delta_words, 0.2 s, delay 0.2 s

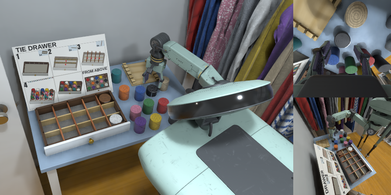R 148 965 1049, 0 100 0, 89 0 -46, 68. Base. Camera 1056, 9 72 69, 99 -12 0

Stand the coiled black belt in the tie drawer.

R down 23 B500500500
